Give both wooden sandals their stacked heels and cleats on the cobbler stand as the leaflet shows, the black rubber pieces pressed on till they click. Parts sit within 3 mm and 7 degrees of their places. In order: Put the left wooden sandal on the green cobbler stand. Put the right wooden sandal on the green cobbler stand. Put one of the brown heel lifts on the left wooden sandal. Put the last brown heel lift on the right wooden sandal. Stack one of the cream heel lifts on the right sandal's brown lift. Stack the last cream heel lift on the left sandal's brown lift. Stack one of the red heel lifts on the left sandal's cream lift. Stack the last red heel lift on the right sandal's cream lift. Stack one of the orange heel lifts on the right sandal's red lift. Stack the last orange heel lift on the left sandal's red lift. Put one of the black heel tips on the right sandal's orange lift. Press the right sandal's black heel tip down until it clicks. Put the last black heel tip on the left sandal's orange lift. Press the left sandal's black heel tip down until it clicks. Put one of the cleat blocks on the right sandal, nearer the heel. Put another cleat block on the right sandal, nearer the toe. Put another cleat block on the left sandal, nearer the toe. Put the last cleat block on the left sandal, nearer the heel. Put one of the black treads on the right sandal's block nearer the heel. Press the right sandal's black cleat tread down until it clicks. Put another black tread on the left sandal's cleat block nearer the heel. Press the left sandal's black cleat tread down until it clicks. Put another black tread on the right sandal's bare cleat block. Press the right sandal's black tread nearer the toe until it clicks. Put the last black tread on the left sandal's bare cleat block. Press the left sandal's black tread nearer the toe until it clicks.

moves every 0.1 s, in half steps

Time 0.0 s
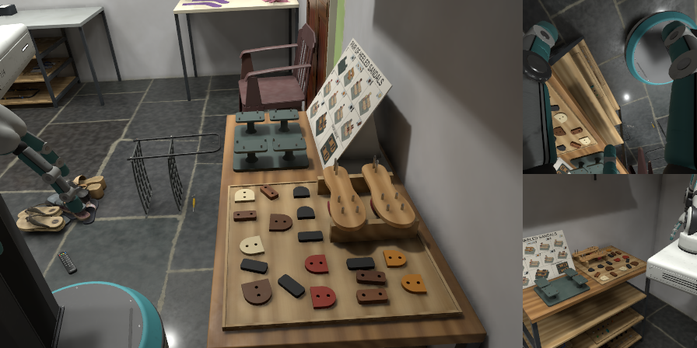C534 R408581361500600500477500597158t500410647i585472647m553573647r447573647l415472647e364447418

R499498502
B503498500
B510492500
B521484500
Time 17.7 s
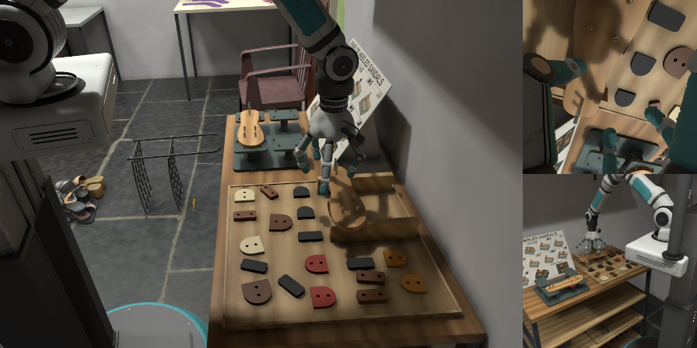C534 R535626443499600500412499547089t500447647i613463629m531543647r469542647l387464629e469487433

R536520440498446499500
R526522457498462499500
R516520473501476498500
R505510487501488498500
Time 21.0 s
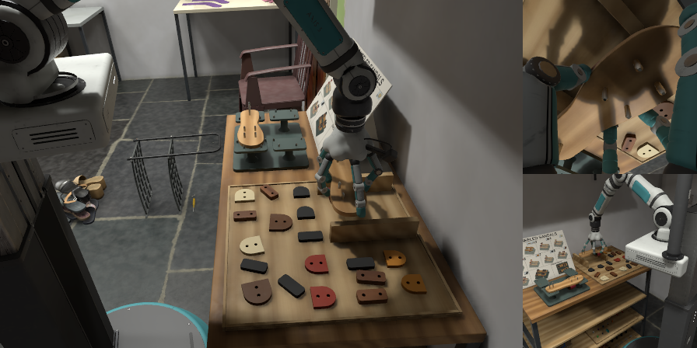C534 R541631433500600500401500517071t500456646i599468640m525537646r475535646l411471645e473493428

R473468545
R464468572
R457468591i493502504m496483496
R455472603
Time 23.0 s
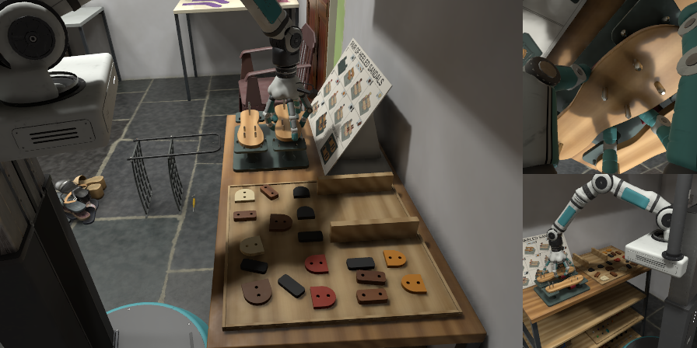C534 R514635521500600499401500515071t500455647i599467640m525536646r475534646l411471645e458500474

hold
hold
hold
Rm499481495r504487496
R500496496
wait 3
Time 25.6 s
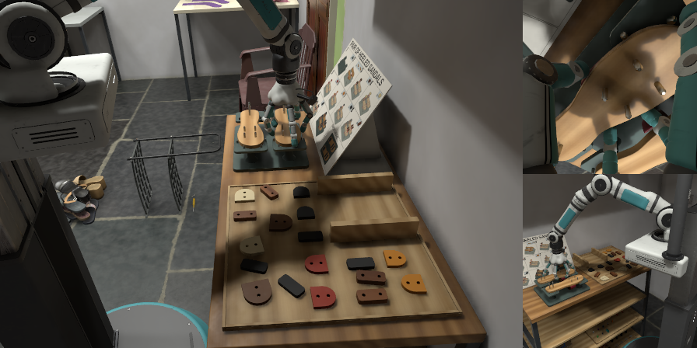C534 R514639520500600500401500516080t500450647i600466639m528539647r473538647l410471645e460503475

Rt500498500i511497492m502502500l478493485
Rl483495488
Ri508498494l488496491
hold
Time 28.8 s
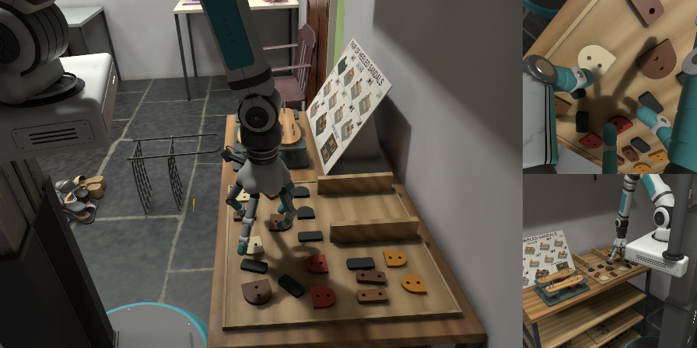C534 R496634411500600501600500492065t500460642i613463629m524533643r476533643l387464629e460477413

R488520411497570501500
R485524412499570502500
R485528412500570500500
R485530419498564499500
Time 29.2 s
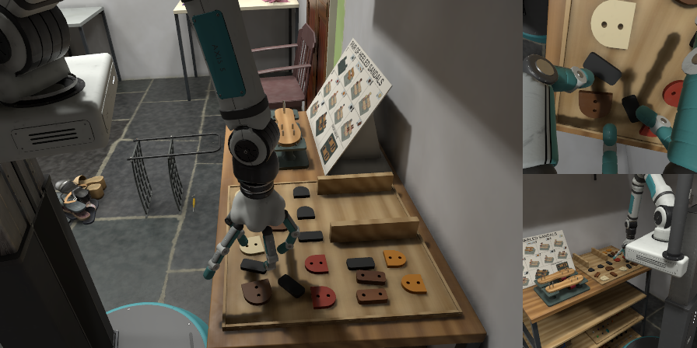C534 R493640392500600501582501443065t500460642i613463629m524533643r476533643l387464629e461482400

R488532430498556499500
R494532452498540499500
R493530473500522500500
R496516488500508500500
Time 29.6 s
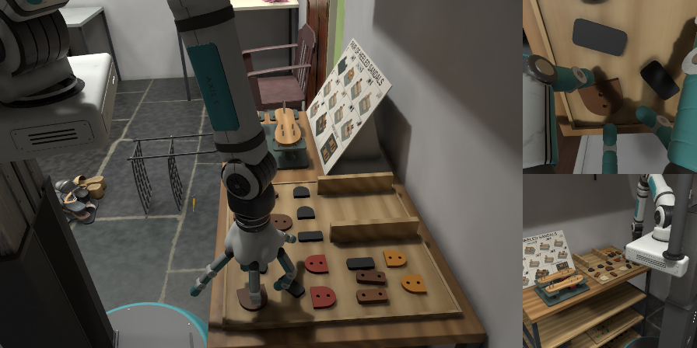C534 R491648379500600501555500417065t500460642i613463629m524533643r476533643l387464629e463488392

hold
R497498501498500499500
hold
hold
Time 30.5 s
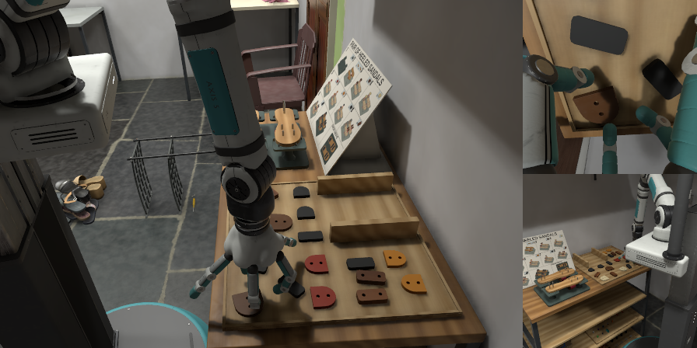C534 R491648379500600500554500416065t500460642i613463629m524533643r476533643l387464629e463488392

hold
hold
R498488499500490500500
R497480498500478500500
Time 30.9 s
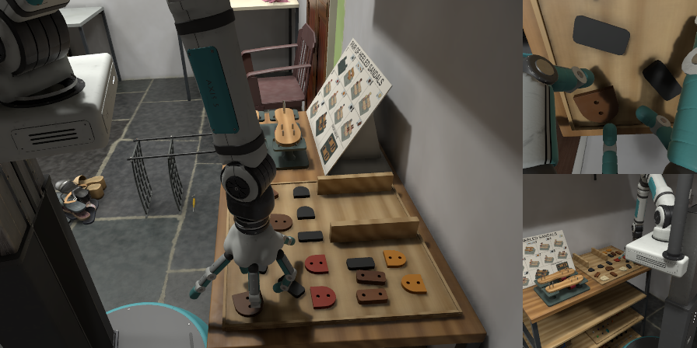C534 R491647379500600500559500419065t500460642i613463629m524533643r476533643l387464629e463488392

R494478494500460500500
R492482493500442500500
R493486491500430500500
R493490491500424500500
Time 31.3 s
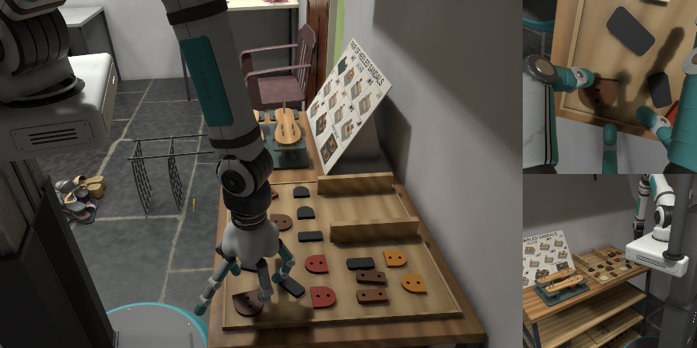C534 R490644377500600500584500446065t500460642i613463629m524533643r476533643l387464629e460485392

R494492490500420500500
R492496490500420500500
R492498490500420500500
R492500490500420500500
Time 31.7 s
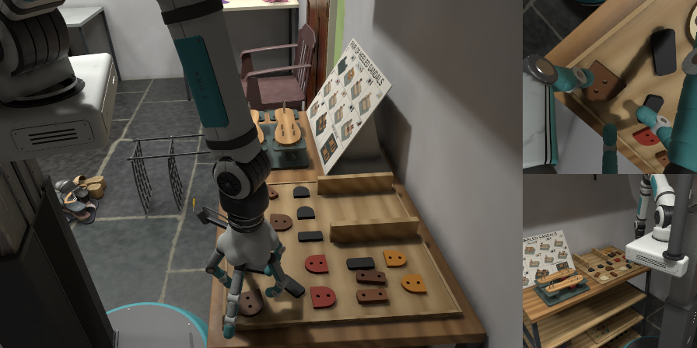C534 R488643375500600500600500509065t500460642i613463629m524533643r476533643l387464629e459484390

R492502490500420500500
R493506491500420500500
R493510491498426499500
R493512491498434499500
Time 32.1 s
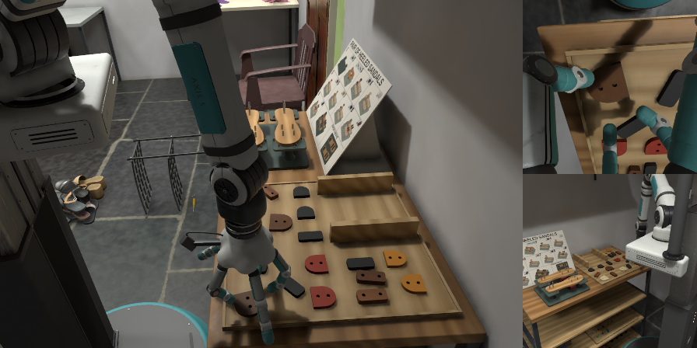C534 R487645373500600500579500561065t500460642i613463629m524533643r476533643l387464629e459486389

R494516494500450500500
R495516497500468500500
R496510500500486500500
hold
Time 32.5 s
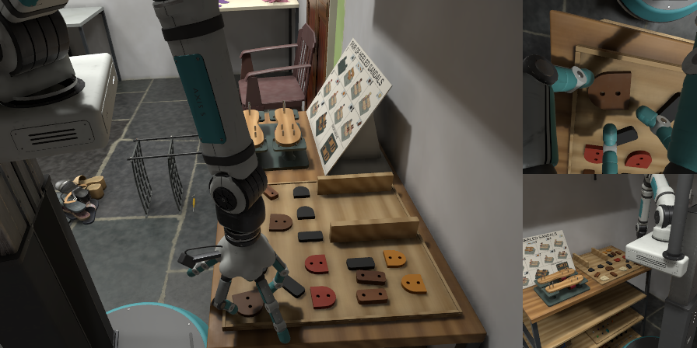C534 R487648372500600500565500576065t500460642i613463629m524533643r476533643l387464629e461488387

hold
hold
R500516500
R500530500
R497532501
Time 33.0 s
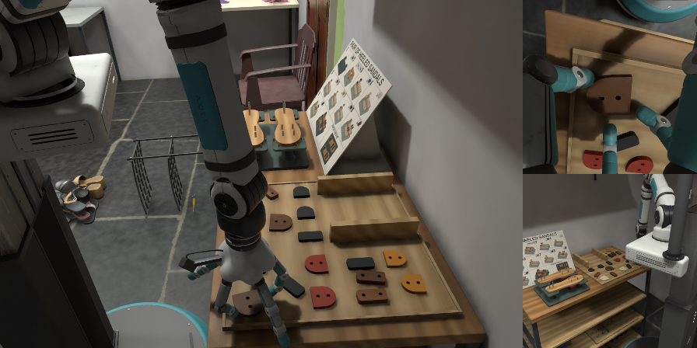C534 R487651372500600500565500576065t500460642i613463629m524533643r476533643l387464629e462491386

R497524501t500501499m499499498r501499498
R497518501t500504495m497496494r503496494
R497516501t500506493m497496494r503496494
R499514502m497496494r503496494
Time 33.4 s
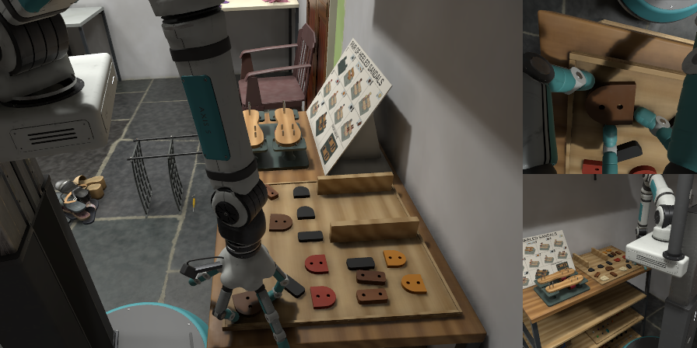C534 R487655372500600500565501576057t500463637i613463629m521529638r479529638l387464629e464494385

Rt500504497m497496495r503496495
Rt500502500m499500500r500499500
Rt500500504i499500501m499499500r501499500l501500501
Rt500502503i496501504m498498500r502498500l504501504
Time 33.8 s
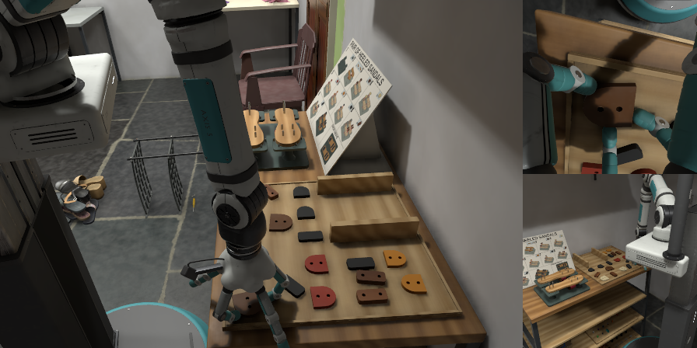C534 R487656372499600500565501576053t500465635i613463629m520528635r479528635l387464629e464495385

R499502502i493502506m498497499l506502505
R499496502t500504499i493503506m497496497r503496497l506502505
R501488503i494502505l506502505
R499478502t500505497i494502505l506502505
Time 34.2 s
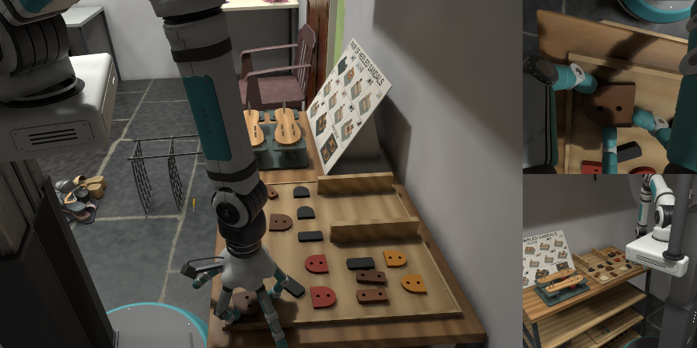C534 R487655372499600500565500576051t500465637i605466636m520526634r480527634l394466635e464494386

R497470501i494502504m498498498l506502504
R497478501i497501502l506502504
Rl506502504
Ri497501502l507502504
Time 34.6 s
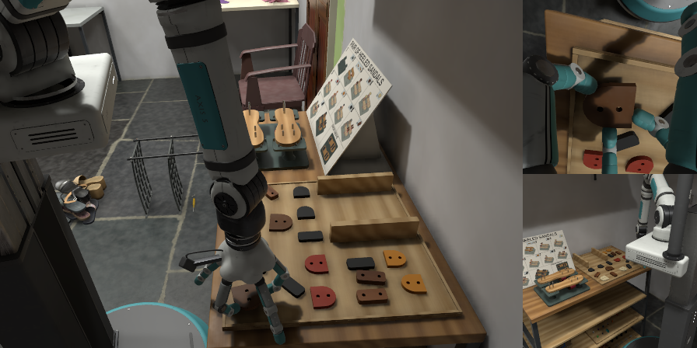C534 R487651373500600500565500576051t500465636i601467639m520527634r480527634l401468640e462490386

hold
R497496501
R498482508500498500500
R497466517500492500500
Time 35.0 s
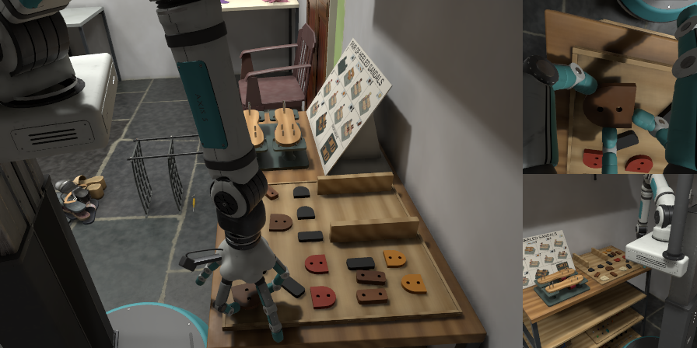C534 R487649373500600500565500576051t500465636i598468641m520527634r480527634l406470643e461489387

R498454543500478500500
R495448571500466500500m499498500
R495448595500456500500
R495454606500448500500
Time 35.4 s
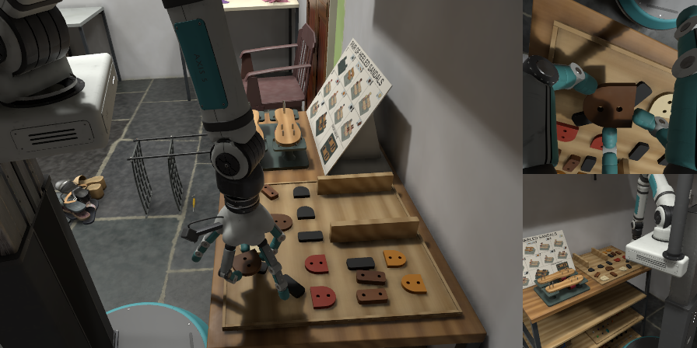C534 R487641384500600500550500587051t500465636i597468641m520527634r480527634l406469643e458479398

R495462614500444500500
R496468616503444499500
R496470616503444499500
R497474615502444501500
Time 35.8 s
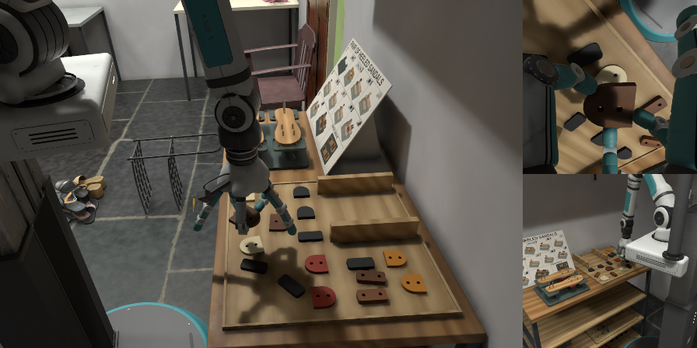C534 R487632411500600500506500600052t500466636i597468641m521527634r480527634l406469643e456472415

R496476616502444501500
R496478616502444501500
R496480616503444499500i499500500r501497499
R496482616503442499500
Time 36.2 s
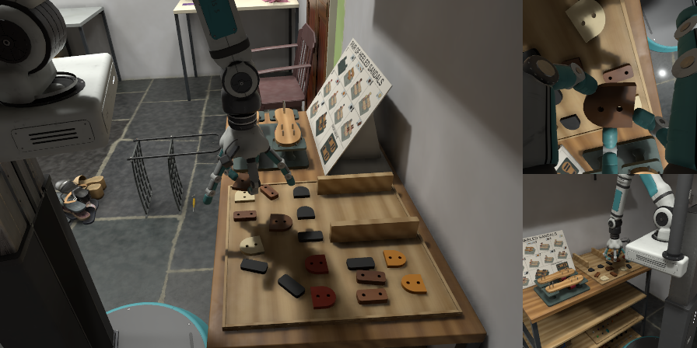C534 R486627436500600499465501594052t500466636i597468642m521527634r480527634l406469643e452469431

R496484616502442501500
R498484617502442501500i497501501
R498486617502444501500
R498488617503444499500
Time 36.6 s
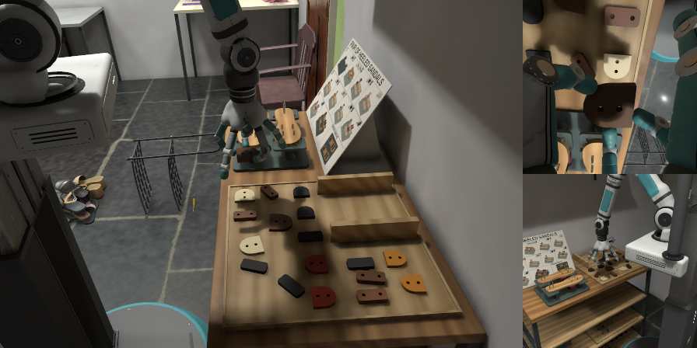C534 R486624461500600499429501570052t500466636i594469642m520527634r480527634l406469643e448469445

R498488617503442499500
R498490617502442501500
R497492615502444501500
R497492615502444501500
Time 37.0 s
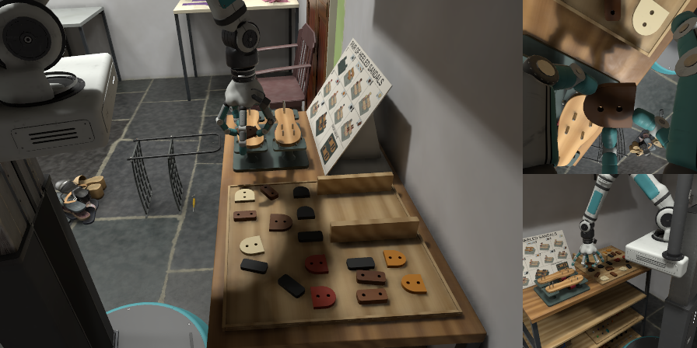C534 R486623487500600499406500535052t500466636i593470643m520527634r480527634l406469643e444472457

R496492616502442501500
R498494617503442499500
R496498616503444499500
R497500615502444501500
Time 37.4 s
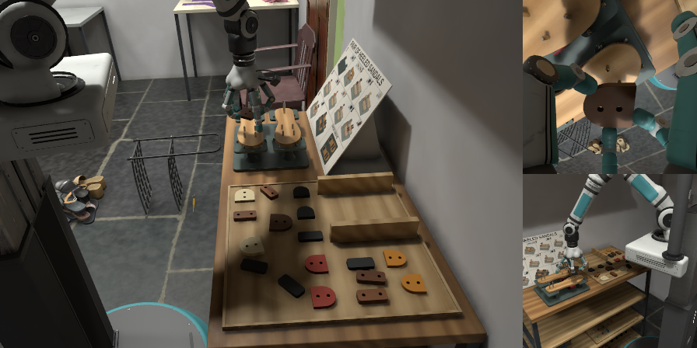C534 R486622512500600499400500493052t500466636i593470643m520527634r480527634l406469643e442477469

R497502615502444501500
R497504615503444499500
R496510605503448499500
R497516591502454501500
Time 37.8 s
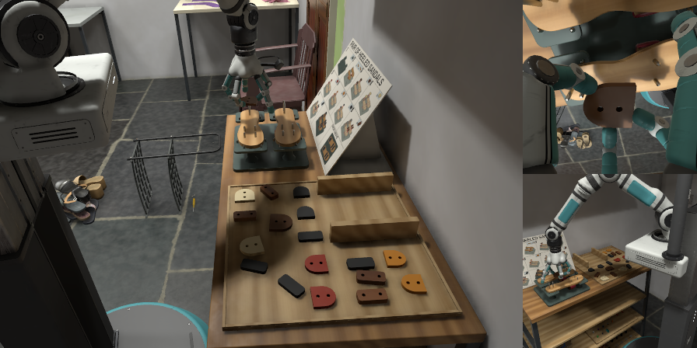C534 R486623534500600499410500457052t500466636i593470643m520527634r480527634l406469643e442488480

R498520562502468501500
R497522536503482499500
R499512513503492499500
R499502502
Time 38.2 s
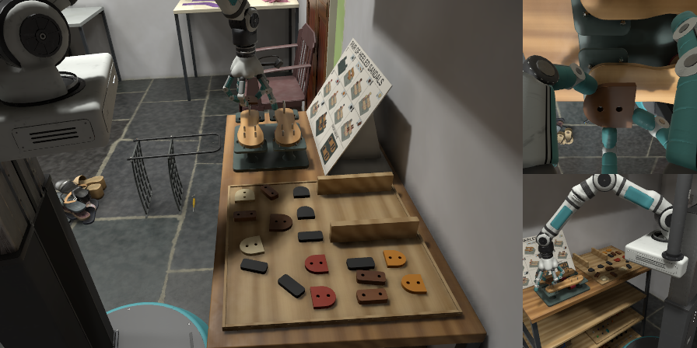C534 R485628547500600500421500439052t500466636i593470643m520527634r480527634l406469643e442495486

Rm497497499r503498499
hold
hold
hold
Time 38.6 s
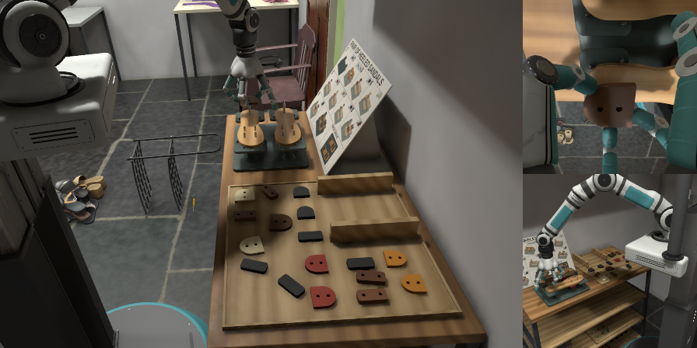C534 R486628547500600500421500439052t500466636i593470643m520527635r480527634l406469643e442495486

hold
R499496495
hold
hold
hold
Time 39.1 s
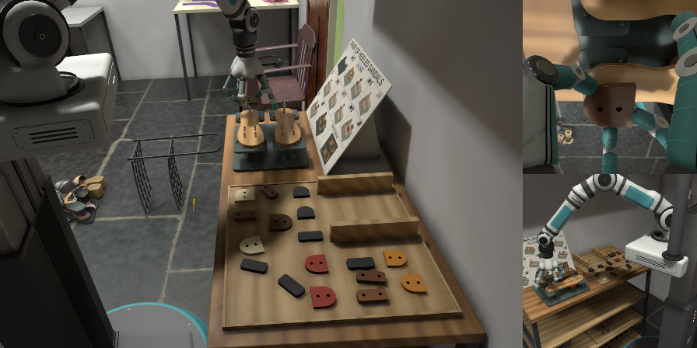C534 R486628546500600500421500439052t500466636i593470643m520527635r480527634l406469643e442495486

R498504499500502500500
R497512498
R498514496
R499512497
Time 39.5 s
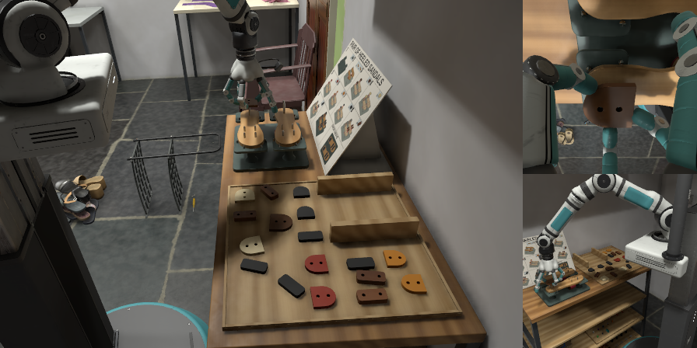C534 R485630546500600500420500440052t500466636i593470643m520527635r480527634l406469643e443496486

R499506497
hold
hold
R498516499
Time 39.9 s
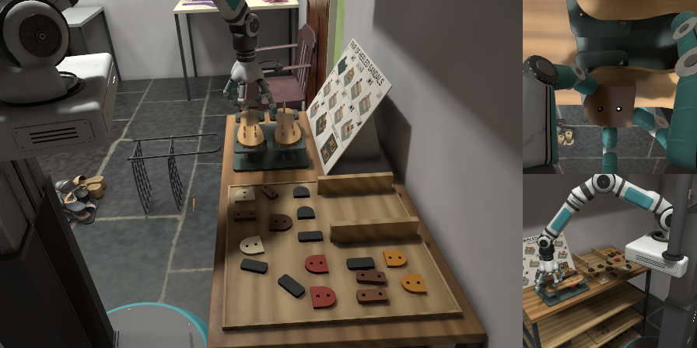C534 R485631546500600500420500440052t500466636i593470643m520527635r480527634l406469643e443497487

R498532499r502497498
R499538497
R499528497
R498516496
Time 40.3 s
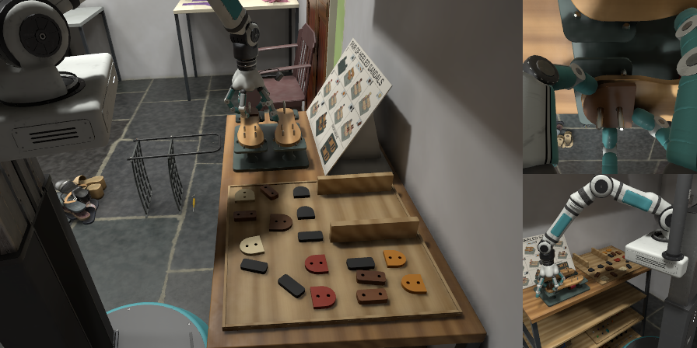C534 R485638546500600500420500440052t500466636i596469641m520527635r480527634l406469643e444502489

hold
hold
hold
R498504496501500503500t500502499i499501501m499499499r501498499
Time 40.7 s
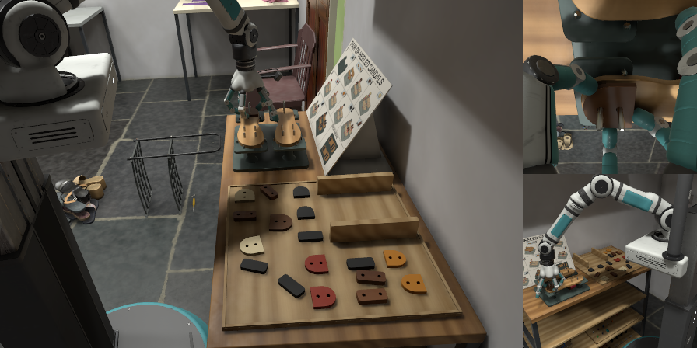C534 R485638547501600500420501440051t500466636i596469641m520527635r480527634l406469643e444502489

R498502496t500500501i500499500m500499500r500499500
Rt500499501i500499500m500500501r500500501
Rt500499502i500499500m500501502r500501502
Rt500498502i499500500m500501502r499501502
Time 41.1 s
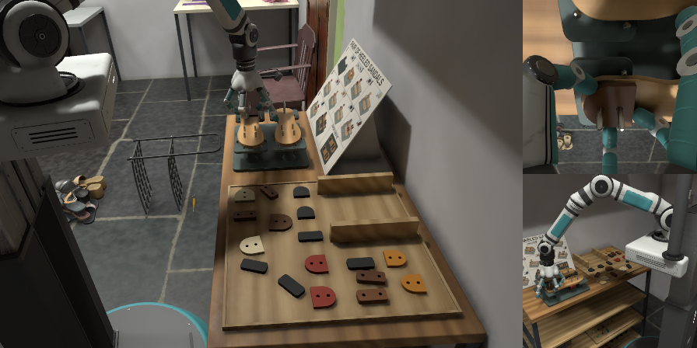C534 R485638547501600500420501440053t500466636i596468641m521528636r479529636l406469643e444502489

Rt500497503i499500500m501501502r499501502
Rt500494506m503504506r497503505
Rm504505507r498503504
Rm504506507
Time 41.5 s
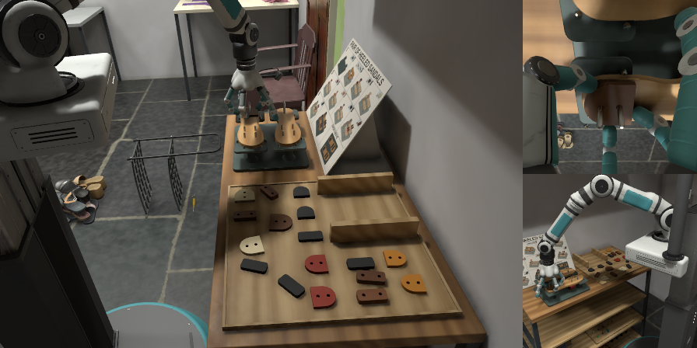C534 R485638547501600500420501440056t500465638i595468641m521528639r477532640l406469643e444501489

Rt500495503i501500500m505507506
Rm506508506
Rm507508506
Rm507509506
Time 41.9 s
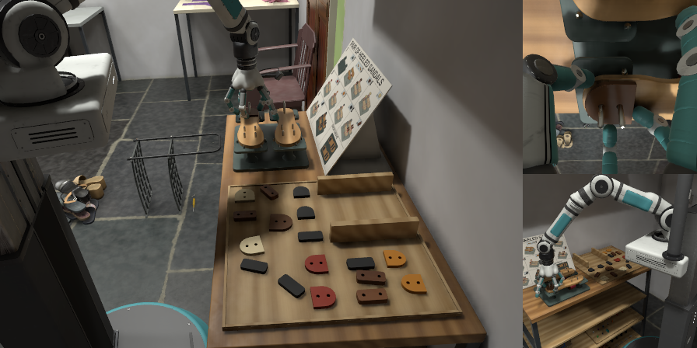C534 R486637547500600499420499440060t500461641i597468641m521528640r477532640l406469643e444502489

Rt500500501m508510506
R497508493m508510506
R497506493m509511506
R497504493m509511506
R497502493m509512506
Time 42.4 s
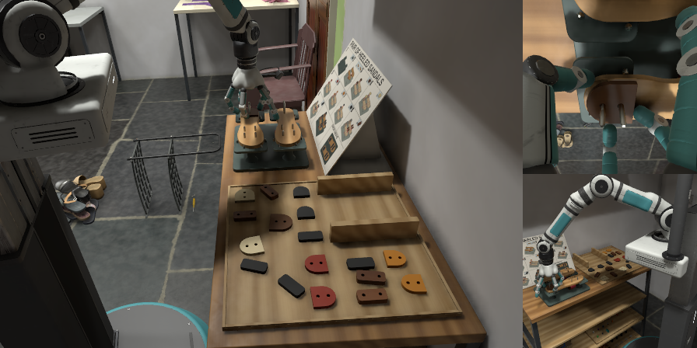C534 R486637547500600499420500440061t500460643i597468641m522530642r477532640l406469643e444502489

R495502492m509511505
R496502491m509511504
R497494489502504501500
R499480486503508499500m508510503
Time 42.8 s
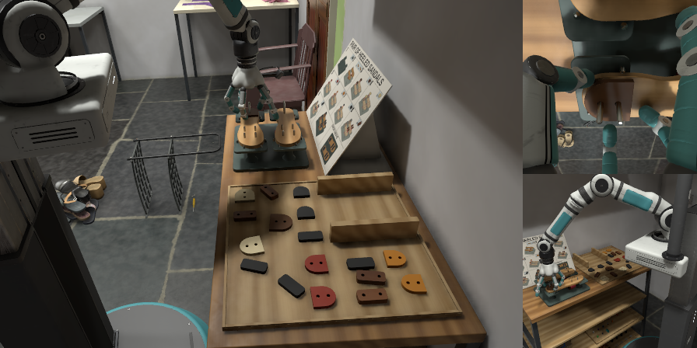C534 R486636546500600499420499440066t500460643i597468641m526535644r477532640l406469643e444501488

R503466472501520498500t500499500i508498495m506508502r499501502l491497494
R505458452500538500500i511497493m497497498l486496491
R510462432500556500500i511497492m494493497l485495490
R515472420500568500500i509497493m494492497r500500501l489497492
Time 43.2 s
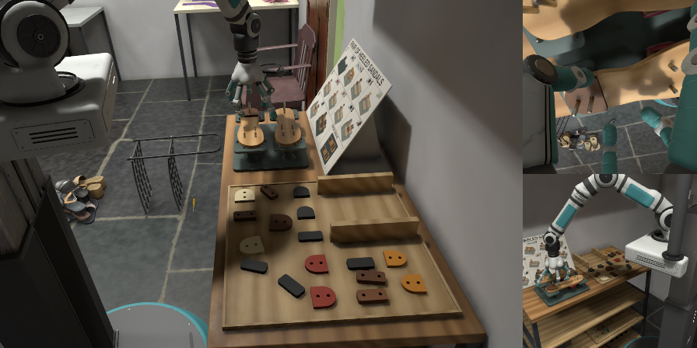C534 R487629537500600500407500463070t500459643i606466635m528538644r476533642l394466635e444492482

R515482416500572500500i506498495m496495498l494498495
R513488415500572500500
R514492413500572500500i502499498l498499498
R514496413500574500500
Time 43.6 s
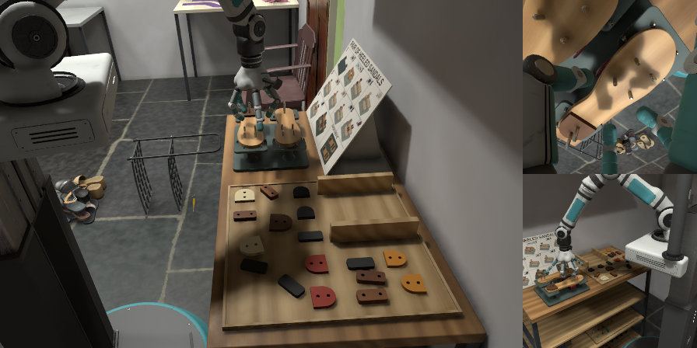C534 R491626517500600501403500523066t500459643i612464630m524533642r476533643l388464630e446484473

R516498414500574500500
R514500413498574499500
R514502413497572501500
R514504413500572500500
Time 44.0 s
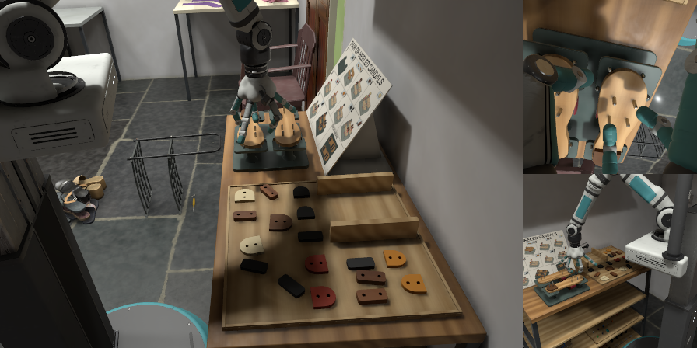C534 R494627499500600500429500571066t500459643i613463629m524533642r476533643l387463629e449480465

R514506413500574500500
R514508413500574500500
R516510414498572499500
R516510414498572499500
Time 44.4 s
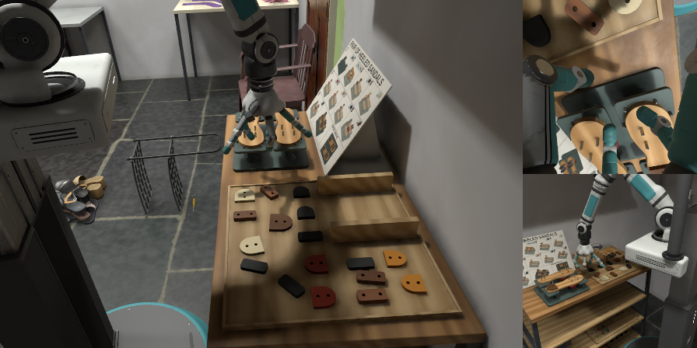C534 R497629481500600500476500597066t500459643i613463629m524533642r476533643l387463629e453478456

R513512415500572500500
R513514415500574500500
R514516413500574500500
R514518413500572500500
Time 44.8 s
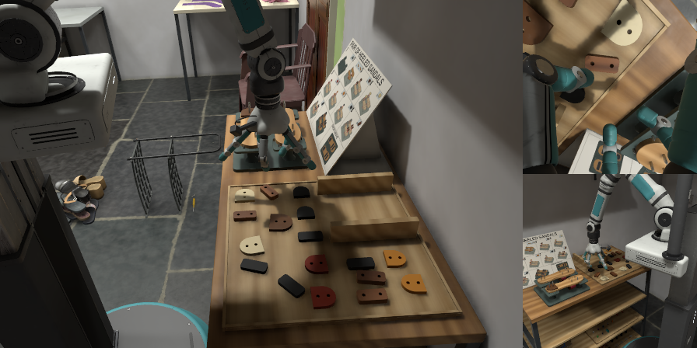C534 R500632465500600501524499597066t500459643i613463629m524533642r476533643l387463629e457478447

R514518413498572499500
R516520414498572499500
R513524415500572500500
R513528415500572500500
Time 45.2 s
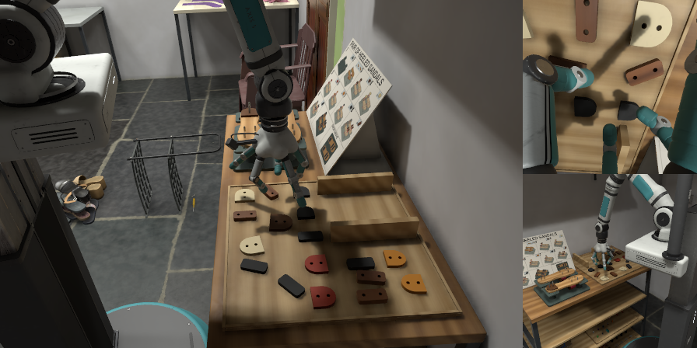C534 R503638444500600501576500566066t500459643i613463629m524533642r476533643l387463629e463481437

R515532420500568500500
R514536427500562500500
R509538442498548499500
R505536464498530499500
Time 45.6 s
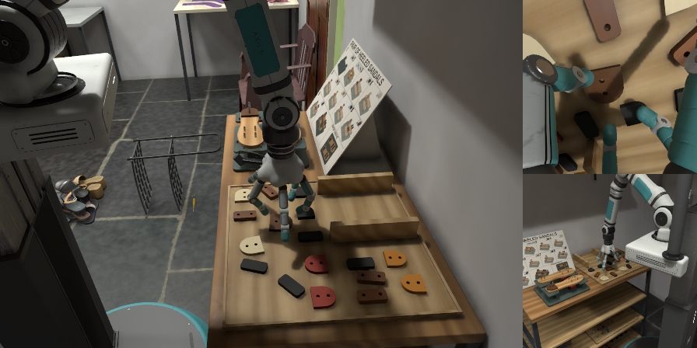C534 R506646431500600500595500530066t500459643i613463629m524533642r476533643l387463629e469487428

R501524482498514499500
R500510493500506500500
hold
hold
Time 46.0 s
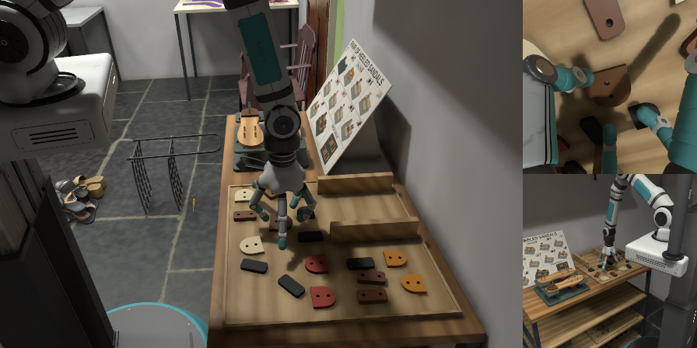C534 R506648429500600500597500525066t500459643i613463629m524533642r476533643l387463629e471490427

R493514500
R490530501
R493534500
R498526499t500501499m499498498r501498498
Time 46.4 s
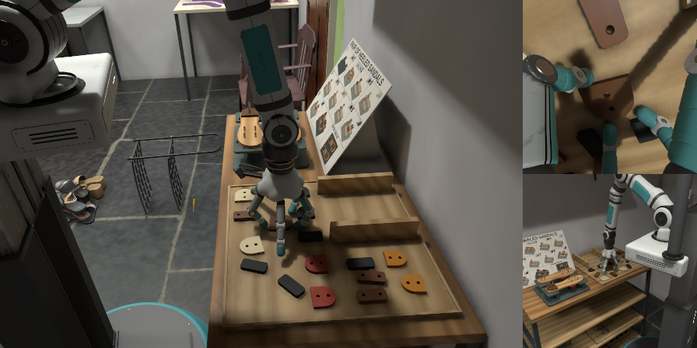C534 R505654430500600500597500526065t500460642i613463629m524533642r476533642l387463629e473494427

R497518498t500505495m497496494r503496494
R496516500t500506493m497496494r503496494
R500514500m497496494r503495494
Rt500504497m497496495r503496495
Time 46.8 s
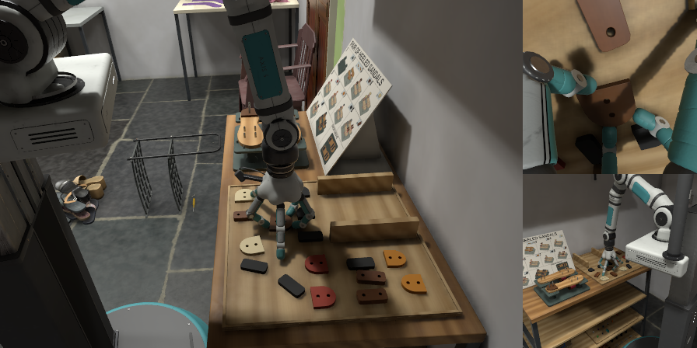C534 R505656430499600500597501526054t500465635i613463629m520528635r479528635l387463629e475496428

Rt500501501m499500500r501500500
Rt500500504i498501502m499499501r502499501l501500501
Rt500502503i495502505m498498500r502498500l504501504
R500502500i494502505r502497499l507502506
